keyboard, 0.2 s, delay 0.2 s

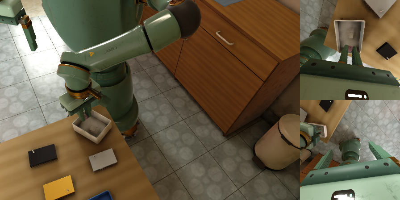R -323 412 487, 0 100 0, -99 0 14, 110. L -141 622 409, 0 100 -1, -67 -1 -75, 13. Camera 685, 9 78 62, 99 -11 0

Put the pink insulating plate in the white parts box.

L> d1 f20 w1 x4
